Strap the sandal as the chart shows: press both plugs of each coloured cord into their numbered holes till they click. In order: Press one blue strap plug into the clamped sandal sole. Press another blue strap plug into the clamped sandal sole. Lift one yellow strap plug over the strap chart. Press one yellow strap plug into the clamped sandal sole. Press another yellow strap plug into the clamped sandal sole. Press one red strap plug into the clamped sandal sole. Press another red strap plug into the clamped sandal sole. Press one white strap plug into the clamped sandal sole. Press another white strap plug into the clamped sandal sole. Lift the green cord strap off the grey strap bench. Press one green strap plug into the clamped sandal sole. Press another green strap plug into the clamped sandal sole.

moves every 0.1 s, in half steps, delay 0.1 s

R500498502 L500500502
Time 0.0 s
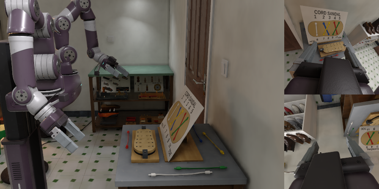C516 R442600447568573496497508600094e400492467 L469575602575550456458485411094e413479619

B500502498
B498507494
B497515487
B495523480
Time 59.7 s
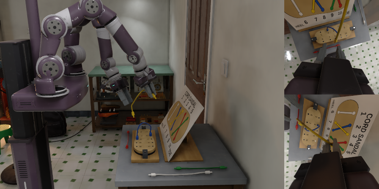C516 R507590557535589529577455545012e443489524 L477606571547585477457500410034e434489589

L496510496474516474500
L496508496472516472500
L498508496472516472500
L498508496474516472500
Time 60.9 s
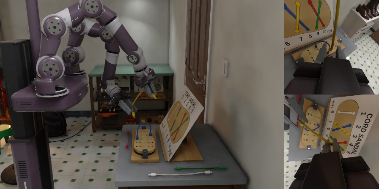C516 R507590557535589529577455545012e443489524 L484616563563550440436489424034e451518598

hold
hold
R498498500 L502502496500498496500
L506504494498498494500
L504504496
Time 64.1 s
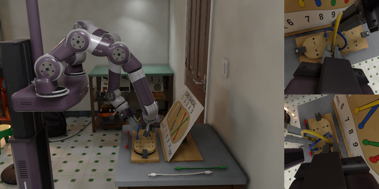C516 R505639559505577564600501492012e470535517 L491641565559577476461500408012e455528580

L498502500
hold
hold
hold
hold
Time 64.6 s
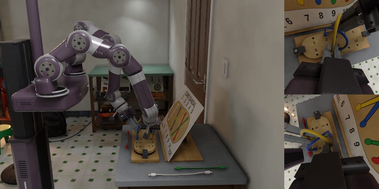C516 R505641559504577564600501492012e471536517 L491643565559577476461500408012e455529579

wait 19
R500502502498500498500 L498500502500500502500
R502504502 L498502502
L498504502
R500502500 L500504502
R498506500 L498508500
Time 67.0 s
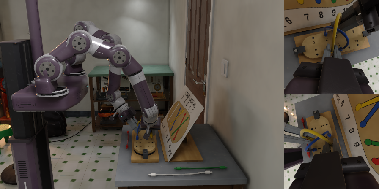C516 R506642559505577563600500492012e471537517 L491643565558578475461500408012e455529580

R496512500 L498512500
R498514500 L498514500
R498516500 L498514500
R496520500 L498520500
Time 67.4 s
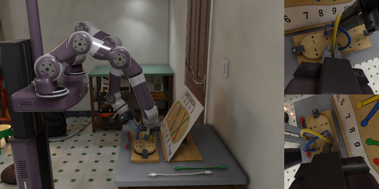C516 R506644559505577563600500492012e471540517 L491646565558578475461500408012e456532579

R496522500 L500522500
R496520500 L500520500
hold
R496506500e492504501 L498506500
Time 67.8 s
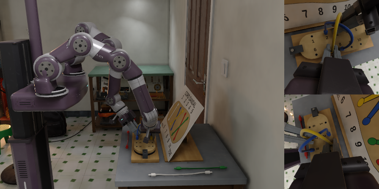C516 R506646559506577564600499492012e472542517 L491648565559577475461500408012e456534579

R496502500e492500503 L498502500
R496500500e496498502 L498500500
Re498498502 L498500500500500502500
hold
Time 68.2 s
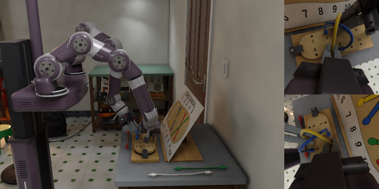C516 R506646559505577564600500492012e471542517 L491648565558577475461500408012e456534579

hold
R496500500498500500512 L498500500500500500512
hold
hold
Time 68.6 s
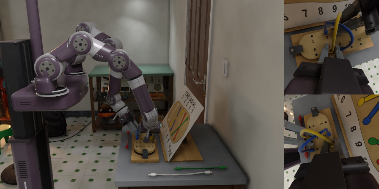C516 R506647559505577563600500492024e470542517 L491648565558577475461500408024e456534579

hold
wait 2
R499492492 L490492505
R497484482 L477482510
R495472462 L457466519
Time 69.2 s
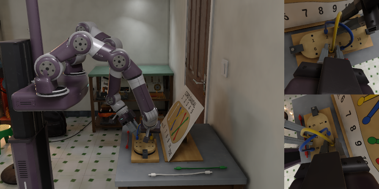C516 R506646558505578563600499492024e470541517 L489647566558578475461499408024e456533580

R492460445500498498500 L440456526502502502500
R498444440497482486500e496476474 L446462528513514509500e480448521
R510434445494464473500 L462478527525526516500
R525424454490452465500 L478488530533534520500
